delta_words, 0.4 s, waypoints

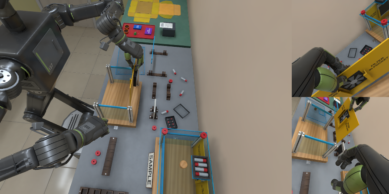R -170 580 215, 4 100 8, 51 -9 86, 32, tips 16 23 124, 24 71 126, 6 70 125, -10 40 66, -21 39 60. L -40 546 532, 2 100 -2, -98 2 19, 0, tips 16 -39 124, 25 -53 125, 9 -51 125, -10 -43 56, -22 -42 51. Base. Camera 892, 2 83 55, 100 -3 0

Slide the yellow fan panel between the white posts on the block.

R right 0 open 1t500499500m500501500r500500499l500500500 L left 1 down 7t500480492i498507497m497512493r500500500l501500500 B500500500
